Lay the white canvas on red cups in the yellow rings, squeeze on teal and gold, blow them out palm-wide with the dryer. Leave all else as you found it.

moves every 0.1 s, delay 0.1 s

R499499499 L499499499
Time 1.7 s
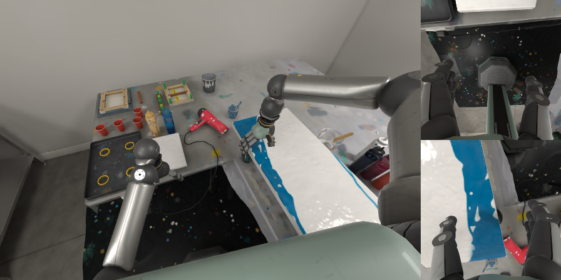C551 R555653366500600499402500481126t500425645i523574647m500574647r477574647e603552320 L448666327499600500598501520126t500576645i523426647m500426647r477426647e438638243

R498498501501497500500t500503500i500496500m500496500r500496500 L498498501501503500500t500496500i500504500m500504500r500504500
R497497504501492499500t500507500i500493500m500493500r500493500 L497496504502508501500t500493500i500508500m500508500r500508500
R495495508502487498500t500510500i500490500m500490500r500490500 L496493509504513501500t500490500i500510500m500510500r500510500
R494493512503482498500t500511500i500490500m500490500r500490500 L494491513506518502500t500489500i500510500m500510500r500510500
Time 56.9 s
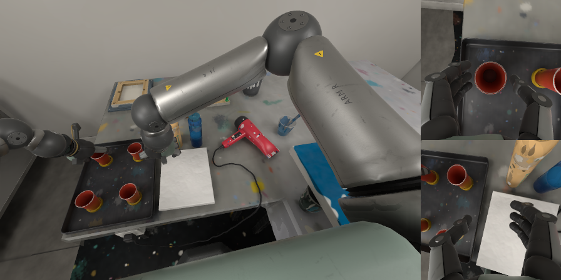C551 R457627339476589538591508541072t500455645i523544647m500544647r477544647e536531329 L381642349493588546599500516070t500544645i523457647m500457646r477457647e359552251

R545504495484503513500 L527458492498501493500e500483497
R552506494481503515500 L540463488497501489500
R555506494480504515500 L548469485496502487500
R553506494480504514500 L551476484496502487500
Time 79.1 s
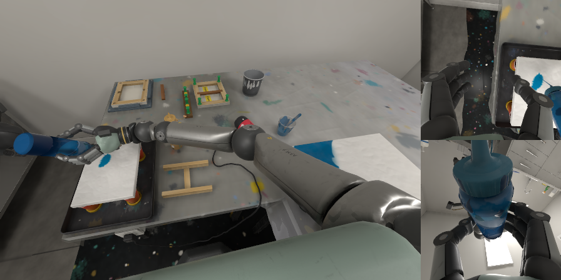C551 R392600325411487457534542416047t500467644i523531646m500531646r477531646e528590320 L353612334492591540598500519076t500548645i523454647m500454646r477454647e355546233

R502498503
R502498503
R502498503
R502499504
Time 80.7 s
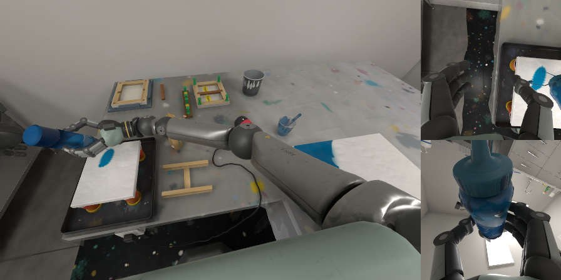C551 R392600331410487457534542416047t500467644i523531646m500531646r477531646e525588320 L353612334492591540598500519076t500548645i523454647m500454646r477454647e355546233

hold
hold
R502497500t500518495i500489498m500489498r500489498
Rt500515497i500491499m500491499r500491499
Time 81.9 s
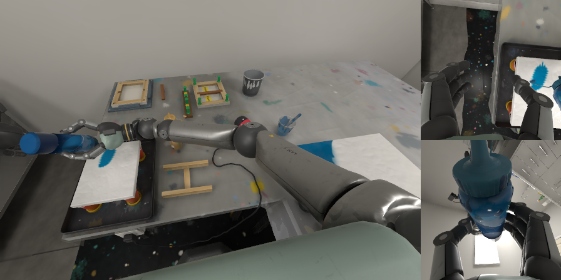C551 R394599327410486458526561425049t500465645i523531647m500532647r477531647e530588322 L353612334492591540598500519076t500548645i523454647m500454646r477454647e355546233

R506495477526504513500
R503495476526504512500
R502495482526504512500t500508499
R502494488527504512500
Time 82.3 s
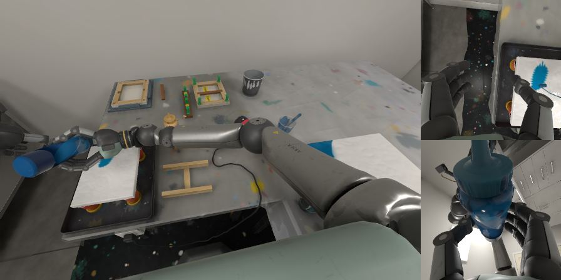C551 R395598318410486458508588453049t500465645i523531647m500532647r477531647e534586324 L353611334492591540598500519076t500548645i523454647m500454646r477454647e355546233

R501495497527504512500t500507499
R500495505526504512500
R503496508526505511500
R510497510526507509500
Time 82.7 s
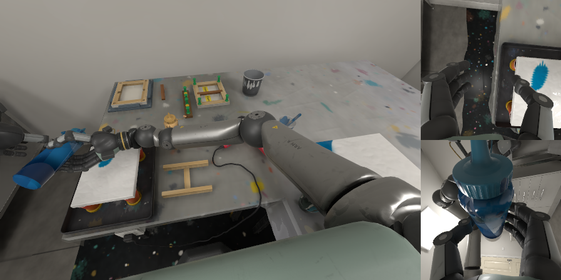C551 R395597316410486458489599491049t500465645i523531647m500532647r477531647e533582326 L353612334492591540598500519076t500548645i523454647m500454646r477454647e355546233

R528501512524511501500
R546505513520515493500e550457521
R555506514517517489500
R556507514517517489500
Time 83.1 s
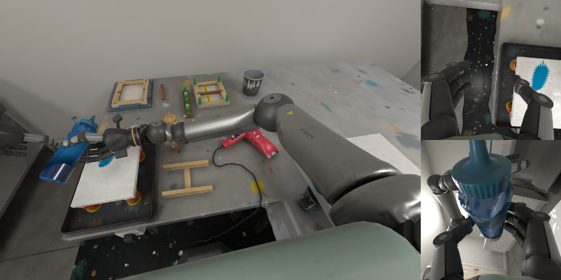C551 R406598322405498469489595528049t500465645i523531647m500532647r477531647e546569332 L353611334492591540598500519076t500548645i523454647m500454646r477454647e355546233

R554508513517517489500
R553509512516517488500e544470499
R554509513516518488500e541473495
R554508514516517489500e537481492
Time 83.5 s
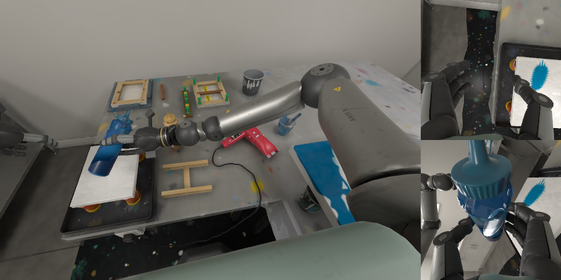C551 R430602329402519498516585551049t500465645i523531647m500532647r477531647e568553333 L353611334492591540598500519076t500548645i523454647m500454646r477454647e355546233

R554509514516518489500e536486492
R554510515516518488500e532490491
R551511517516517487500e525495491
R548514521516517486500e526508492
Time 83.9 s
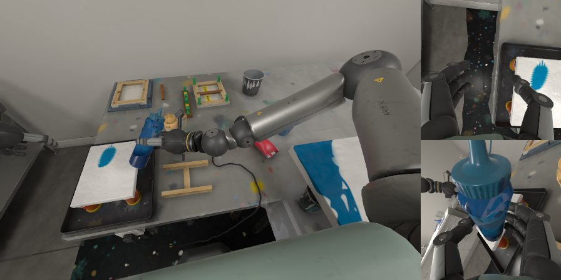C551 R453606336410532530544565562049t500465645i523531646m500532647r477531647e584546330 L353611334492591540598500519076t500548645i523454647m500454646r477454647e354546233

R544515528515517484500e519509493
R540518533513516481500e505498497
R534518537512515480500
R529518539511515481500
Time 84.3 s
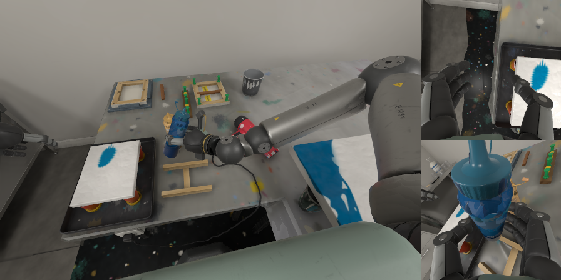C551 R473613349430542559572537559049t500465645i523531646m500532647r477531647e591547327 L353611334492591540598500519076t500548645i523454647m500454646r477454647e354546233

R526518537510513482500
R521516532508511485500
R514518526506508489500
R506521521503505494500
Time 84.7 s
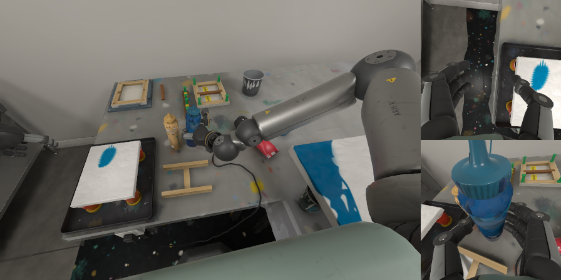C551 R485622365455547576588507547050t500465645i523531646m500532647r477531647e586546329 L353612334492591540598500519076t500548645i523454647m500454646r477454647e354546233

R499523516501503497500
R496523513
R496520510
R497517507
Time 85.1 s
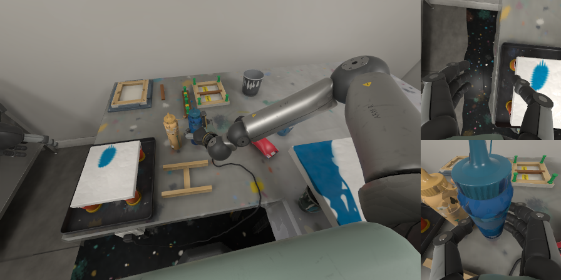C551 R485631373462547580591500543050t500465645i523531646m500532647r477531647e579550331 L353612334492591540598500519076t500548645i523454647m500454646r477454647e354546233

R499513503
R501510500t500506499i500497499m500496499r500497499
R501505499t500502500i500499500m500499500r500499500
Rt500499500i500501500m500501500r500501500
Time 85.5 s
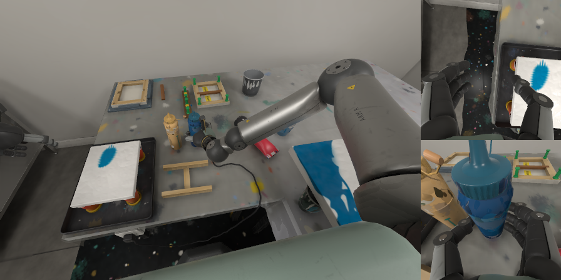C551 R484638376462547580590500543050t500465645i523531646m500532647r477531646e574552332 L353612334492591540598500519076t500548645i523454647m500454646r477454647e354546233

hold
Rt500499500i500501500m500501500r500501500
Rt500499500i500501500m500501500r500502500
Rt500497500i500503500m500503500r500504500
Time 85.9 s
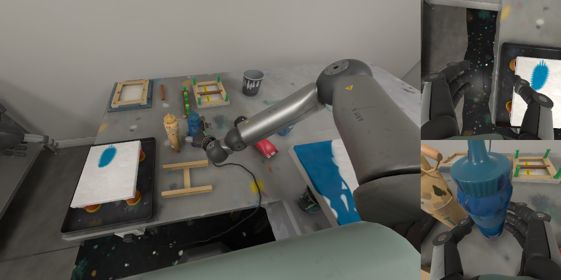C551 R484638376462547580590500543053t500463645i523533647m500533647r477532647e574552332 L353612334492591540598500519076t500548645i523454647m500454646r477454647e354546233

Rt500493500i500508500m500507500r500508500
Rt500492500i500509500m500509500r500509500
Rt500494500
Rt500497500i500504500
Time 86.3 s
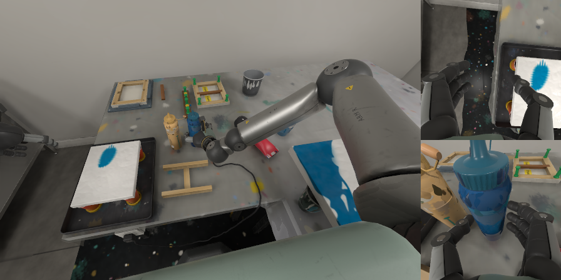C551 R484638376462547580590500543063t500458645i523539647m500539647r477539647e574552332 L353612334492591540598500519076t500548645i523454647m500454646r477454647e354546233

Ri500502500r500502500
hold
hold
R506493489t500497500i500504500m500503500r500504500 L507499500500496497500t500503500i500497500m500497500r500497500
R512486478t500494500i500507500m500506500r500506500 L515500502500493493500
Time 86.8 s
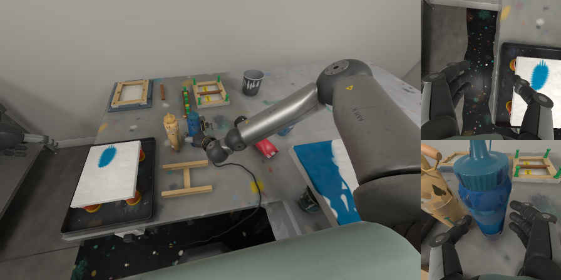C551 R484638376462547580590500543069t500456645i523542647m500543647r477542647e574552332 L353612334492591540598500519076t500548645i523454647m500454646r477454647e354546233

R517482473500500500500i500506500r500506500 L523500504501489489500
R521482474498499499500t500499500i500501500m500501500r500501500 L529500505501486485500
R531483485492498497500t500497500i500502500m500502500r500502500 L537501507500482481500
R543485498486497494500t500494500i500505500m500505500r500505500 L542502508500479479500
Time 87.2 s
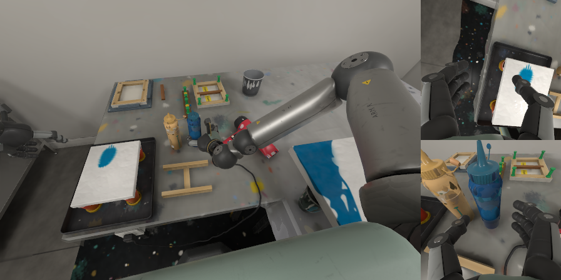C551 R489633367462548579590500543079t500451645i523548647m500547647r477548647e582547330 L360612336499592540594488532081t500550645i523451647m500451646r477452647e355546235

R556487508481496492500t500491500i500509500m500509500r500509500 L545502509500477477500
R562487513477496491500t500490500i500509500m500510500r500509500e548470467 L547503508500476475500
R559487521475496490500t500493500e531470473 L546503508500476476500e500503501
R556487530474495489500e514475483 L546503508501476476500e500503500
